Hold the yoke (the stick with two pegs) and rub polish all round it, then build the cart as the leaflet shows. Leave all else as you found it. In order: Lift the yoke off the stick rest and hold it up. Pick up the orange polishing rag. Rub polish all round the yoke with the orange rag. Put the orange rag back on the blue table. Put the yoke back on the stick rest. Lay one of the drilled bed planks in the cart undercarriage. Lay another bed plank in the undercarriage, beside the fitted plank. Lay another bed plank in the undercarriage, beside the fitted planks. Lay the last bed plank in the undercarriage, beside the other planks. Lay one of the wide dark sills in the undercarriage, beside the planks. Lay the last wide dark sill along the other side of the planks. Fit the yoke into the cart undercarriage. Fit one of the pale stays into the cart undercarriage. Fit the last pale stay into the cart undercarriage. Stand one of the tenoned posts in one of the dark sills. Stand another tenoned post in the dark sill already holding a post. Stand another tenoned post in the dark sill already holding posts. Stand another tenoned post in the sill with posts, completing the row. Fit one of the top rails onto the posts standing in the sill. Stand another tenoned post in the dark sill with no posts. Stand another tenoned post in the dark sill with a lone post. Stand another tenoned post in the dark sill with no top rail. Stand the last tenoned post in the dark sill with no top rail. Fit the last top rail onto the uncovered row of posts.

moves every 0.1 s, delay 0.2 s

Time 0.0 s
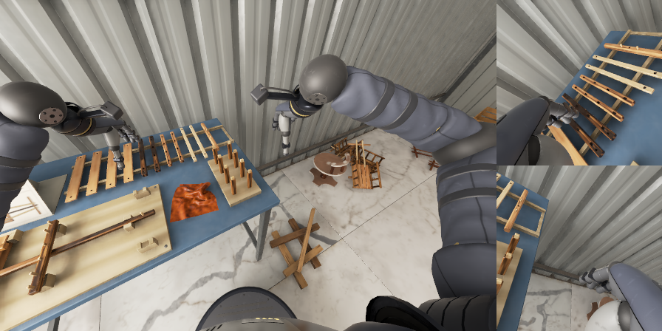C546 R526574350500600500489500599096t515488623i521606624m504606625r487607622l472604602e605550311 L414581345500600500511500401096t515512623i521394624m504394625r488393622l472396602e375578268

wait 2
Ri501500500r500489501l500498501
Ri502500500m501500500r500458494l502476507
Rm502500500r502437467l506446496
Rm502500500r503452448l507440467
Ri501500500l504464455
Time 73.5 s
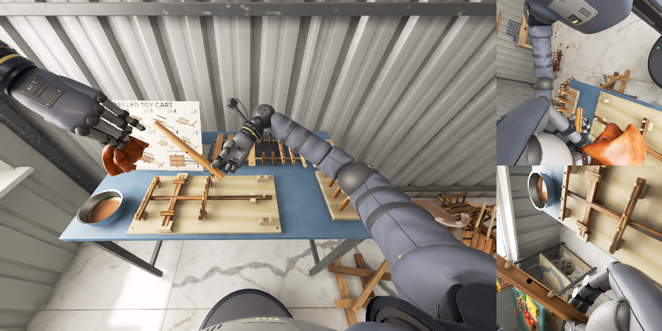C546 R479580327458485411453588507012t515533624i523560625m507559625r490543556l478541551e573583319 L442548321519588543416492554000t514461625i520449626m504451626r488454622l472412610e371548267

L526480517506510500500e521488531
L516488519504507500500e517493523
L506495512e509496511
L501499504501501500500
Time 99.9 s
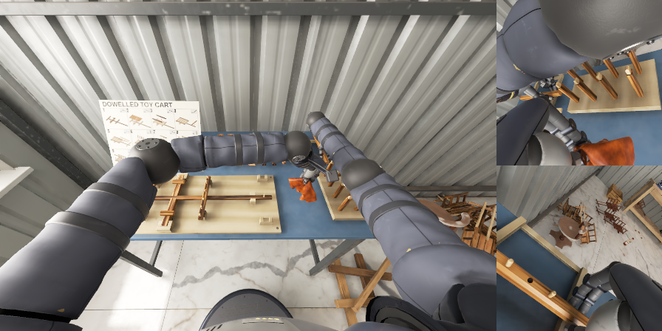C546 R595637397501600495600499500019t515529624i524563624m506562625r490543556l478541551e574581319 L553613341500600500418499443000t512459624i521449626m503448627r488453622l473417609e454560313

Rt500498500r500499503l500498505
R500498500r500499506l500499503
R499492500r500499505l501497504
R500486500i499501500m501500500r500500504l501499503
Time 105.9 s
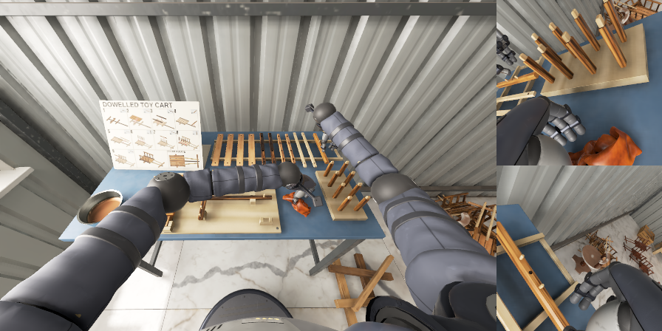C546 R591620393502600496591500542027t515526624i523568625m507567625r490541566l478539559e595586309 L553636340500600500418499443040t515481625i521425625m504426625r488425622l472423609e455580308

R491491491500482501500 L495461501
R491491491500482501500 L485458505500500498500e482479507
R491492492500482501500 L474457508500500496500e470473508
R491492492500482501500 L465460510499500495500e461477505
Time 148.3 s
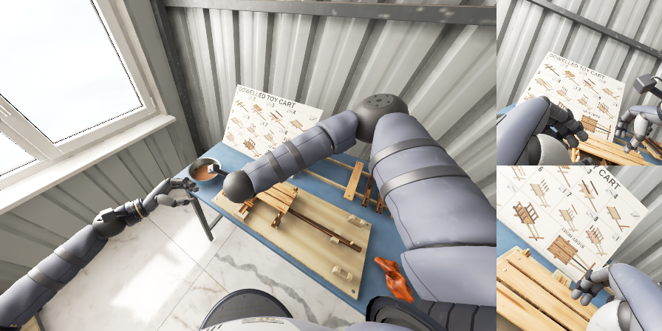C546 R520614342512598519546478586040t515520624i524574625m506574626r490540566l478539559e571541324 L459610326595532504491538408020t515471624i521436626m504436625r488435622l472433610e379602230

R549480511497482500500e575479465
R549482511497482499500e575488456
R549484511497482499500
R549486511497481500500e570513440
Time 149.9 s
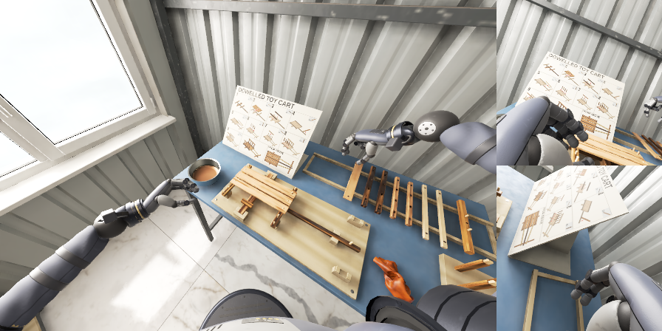C546 R604606362500600505442496581040t515520624i524574625m506574626r490540566l478539559e637550264 L458611326595532504491538408020t515471624i521436626m504436625r488435622l472433610e379602230

R530540508497482499500
R521544506498484499500
R512540504499487499500
R506531502499490500500
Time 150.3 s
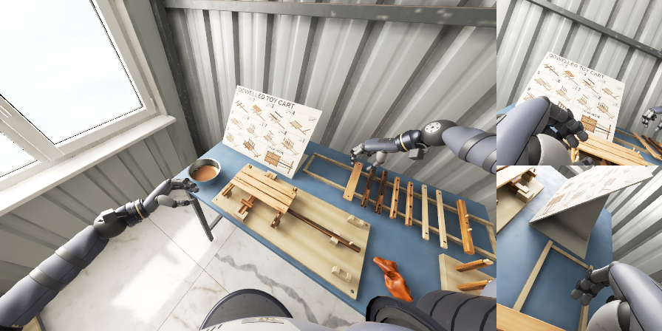C546 R616624364500600500423499564040t515520624i524574625m506574626r490540566l478539559e633551275 L458611326595532504491538408020t515471624i521436626m504436625r488435622l472433610e379602230

R503517500
hold
hold
hold
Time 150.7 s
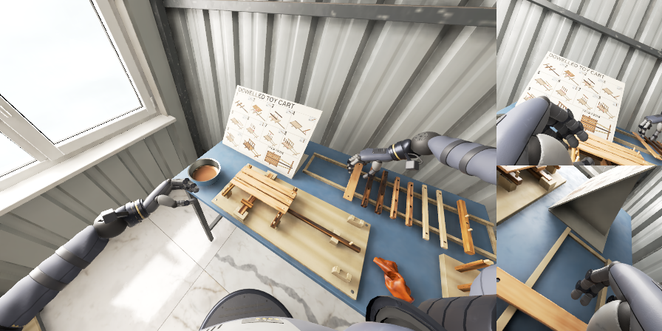C546 R617630365499600500419500559040t515520624i524574625m506574626r490540566l478539559e631554280 L458611326595532504491538408020t515471624i521436626m504436625r488435622l472433610e379602230

R500510500500499499500
R500521500
R500522500
R500517500
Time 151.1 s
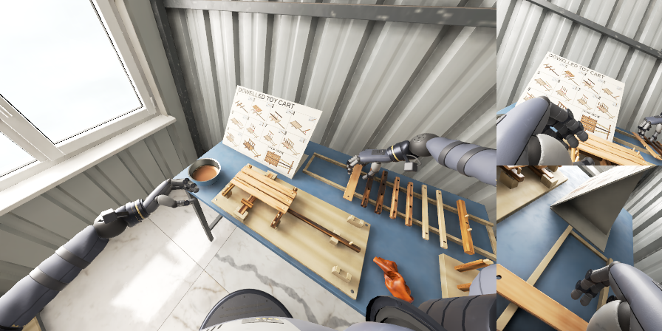C546 R617634365500600500419500558040t515520624i524574625m506574626r490540566l478539559e630555282 L458611326595532504491538408020t515471624i521436626m504436625r488435622l472433610e379602230

R500509500
hold
hold
Rt500504500i500495500m500495500
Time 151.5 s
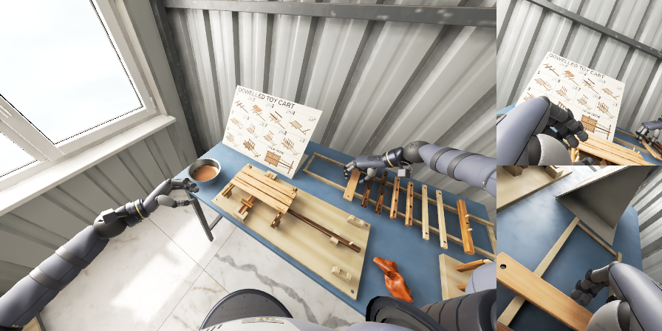C546 R617639365500600500419500558040t515520624i524574625m506574626r490540566l478539559e629557283 L458611326595532504491538408020t515471624i521436626m504436625r488435622l472433610e379602230

Rt500505500
Ri500494500m500494500
Rt500504500i500494500m500494500
Rt500501500i500494500m500494500
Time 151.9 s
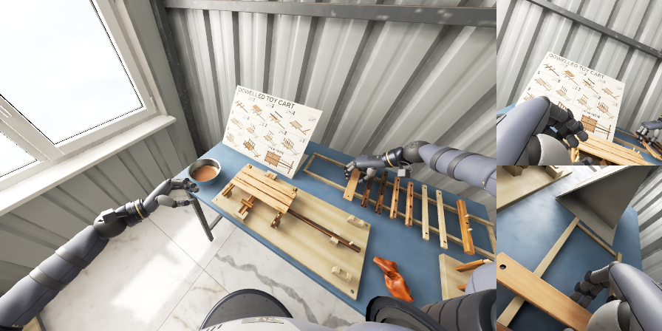C546 R617639365500600500419500558030t515524624i524568626m506569626r490540566l478539559e629557283 L458611326595532504491538408020t515471624i521436626m504436625r488435622l472433610e379602230

Rt500502499i499499499m500499499
Rt501508498i499498499m500498498r500500499l501500499
Rt501514497i499497499m500497498r500500497l501500497
R500498499i499495499m500495499
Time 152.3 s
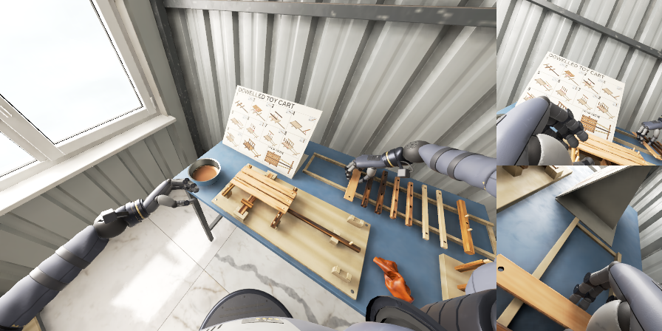C546 R617639365500600500419500558029t515524624i524567625m506567625r490540565l479539559e629557283 L458611326595532504491538408020t515471624i521436626m504436625r488435622l472433610e379602230

R499489499i499493498m499494498r500500497l501500497
R498477500500502500500r500500497
R495463498501507500500l500500498
R489453496501512500500m500494498r500500497l500500498
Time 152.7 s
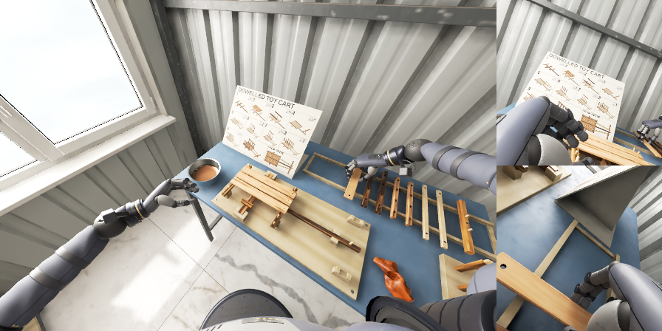C546 R617634364500600500419500559027t515525624i523567625m506567625r490540561l479539555e630555281 L458611326595532504491538408020t515471624i521436626m504436625r488435622l472433610e379602230

R480452494501515500500
R472456492501516500500r500501497l500501498
R463465489501517500500
R456473488501519500500
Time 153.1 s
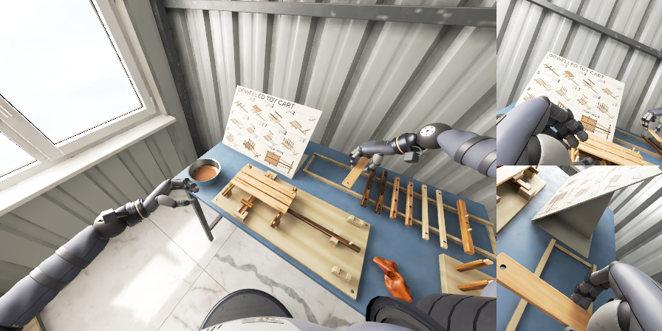C546 R607612362501600502436499577027t515525624i523567625m506567625r490541558l479540552e636551269 L458611326595532504491538408020t515471624i521436626m504436625r488435622l472433610e379602230

R452481486501519500500i500494499r499501499l500501499
R450487486501519500500
R449493486501519500500
R449498486501519500500r500501499l500501499
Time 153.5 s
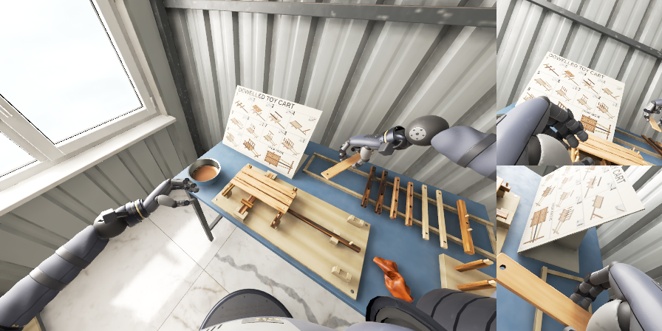C546 R586605356502600504460498592027t515525624i524567625m506567625r490542557l478541551e637551264 L458611326595532504491538408020t515471624i521436626m504436625r488435622l472433610e379602230

R450502486501520500500
R450503486502520500500e484488538
R450506486502519500500e477486547
R450507486501519500500e471488553
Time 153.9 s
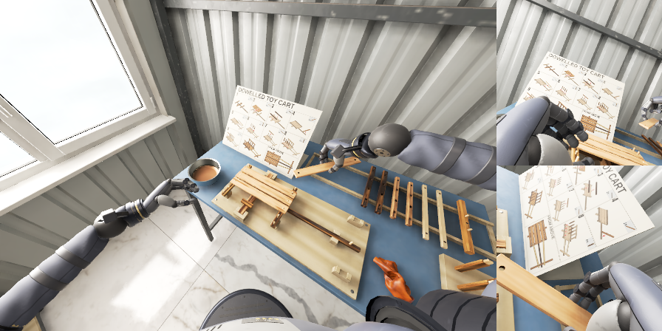C546 R566605350504600505484496599027t515525624i524567626m506567625r490542556l478542551e633547275 L458611326595532504491538408020t515471624i521436626m504436625r488435622l472433610e379602230

R450510486501519501500e461491558
R450511486501520500500e450495561
R449513485501520500500e440500560
R449514486501519500500e431506554
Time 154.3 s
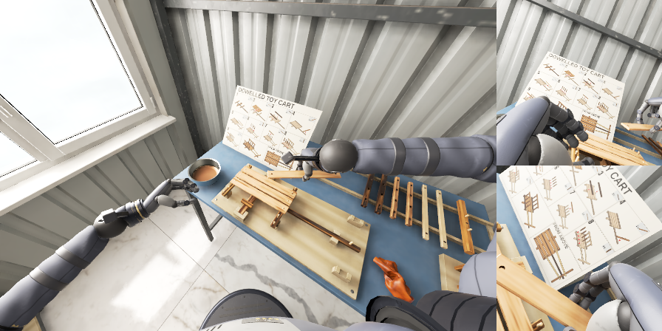C546 R544609344506600506513494599027t515525624i524567626m506567625r490542556l478542551e616544300 L458611326595532504491538408020t515471624i521436626m504436625r488435622l472433610e379602230

R450515486501518499500e427511546
R450517485501518499500e427515537
R451520485501517500500e425508527
R454520487501515500500e425498517
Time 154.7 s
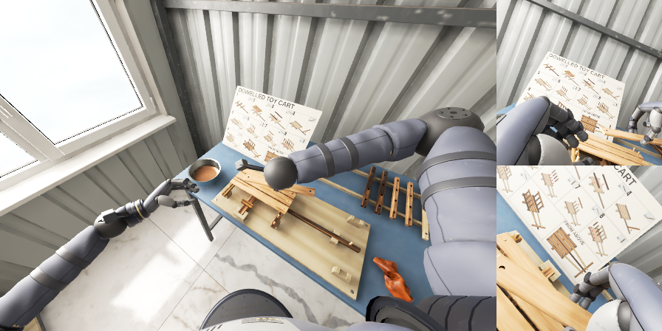C546 R520617337508600505543492590027t515525624i524567626m506567625r490542556l478542551e586548321 L458611326595532504491538408020t515471624i521436626m504436625r488435622l472433610e379602230

R463518490501512500500e438492509
R474515492501509500500e454498503
R487509495e478502501
Re494502500
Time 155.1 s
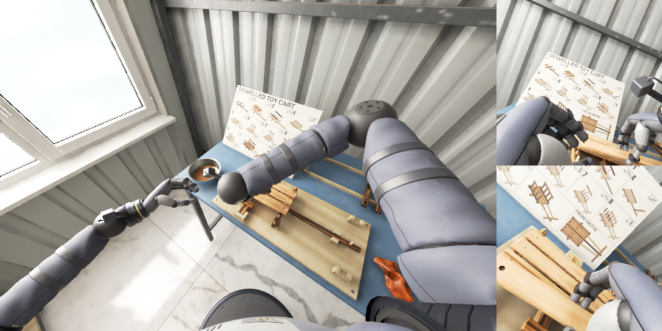C546 R506625333510599506557489582027t515525624i524567626m506567625r490542556l478542551e559547326 L459611326595532504491538408020t515471624i521436626m504436625r488435622l472433610e379602230

hold
hold
R501502500500500501500
R502504501500500502500
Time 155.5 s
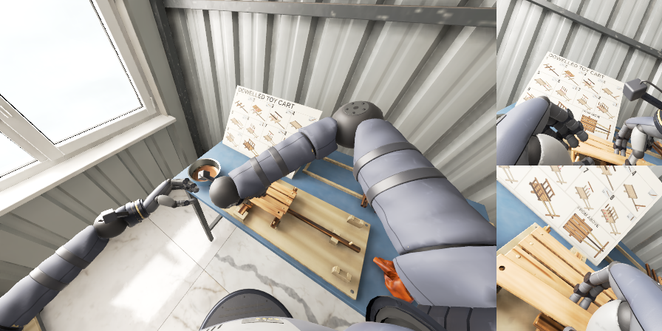C546 R505625333509599506557490582027t515525624i524567626m506567625r490542556l478542551e557547326 L458611326595532504491538408020t515471624i521436626m504436625r488435622l472433610e379602230

hold
R501502500
R500504500
R500506500
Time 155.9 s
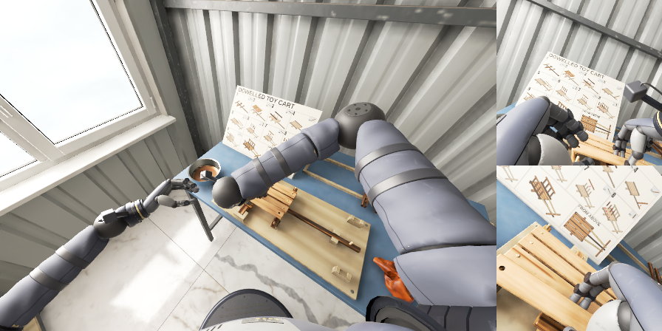C546 R506627333508600506557491582027t515525624i524567626m506567625r490542556l478542551e558548326 L458611326595532504491538408020t515471624i521436626m504436625r488435622l472433610e379602230

R500504499
R500502499
R500501499
Rt500509498i499495499m500496499
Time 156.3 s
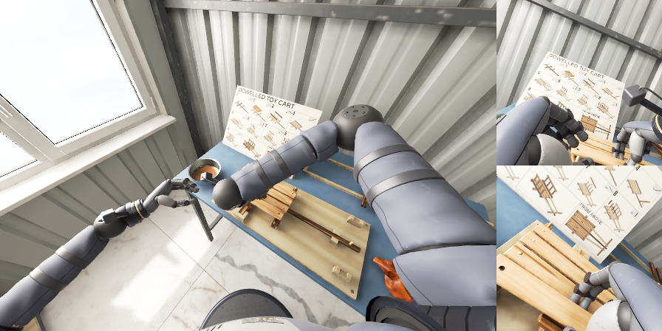C546 R506628333508600506557491582027t515525624i524567626m506567625r490542556l478542551e558549326 L458611326595532504491538408020t515471624i521436626m504436625r488435622l472433610e379602230

Rt500503500i500498500m500499500
Rt500499500i500501500m500501500
Rt500498500i500502500m500502500
Rt500497500i500504500m500503500
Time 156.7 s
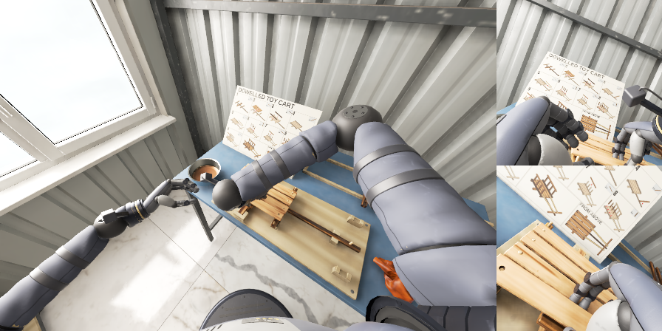C546 R506628333508600506557491582029t515524624i524567626m506568626r490542556l478542551e558549326 L458611326595532504491538408020t515471624i521436626m504436625r488435622l472433610e379602230

Rt500496500i500505500m500504500
Ri500507500m500505500r500500503l500498504
Ri500506500r500499504l500499503
Rr500498507l501498505
